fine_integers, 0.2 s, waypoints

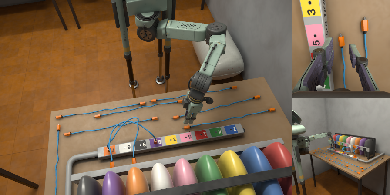R 735 102 106, 9 -14 -99, -99 5 -10, 30. Base. Camera 1200 -120 1078, -53 4 -85, 16 99 -5
73453,10222,10577,21270,-22538,2634,2958,0,0,0

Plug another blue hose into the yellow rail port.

74153,11422,7677,22525,-20820,1137,2958,-5,6,1
